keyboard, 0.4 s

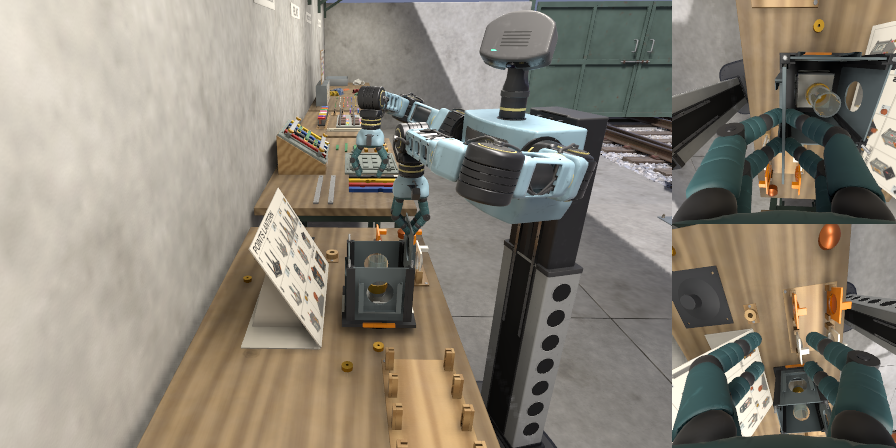R 102 382 1322, 0 100 0, 99 0 -16, 45, tips 19 -31 131, 19 31 131, -19 31 131, -19 -31 131. L 179 429 994, 3 100 0, -100 3 3, 0, tips 18 6 130, 19 -6 130, -19 -6 131, -19 6 130. Base. Camera 676, 0 39 92, 100 0 0

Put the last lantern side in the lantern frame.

L> f57
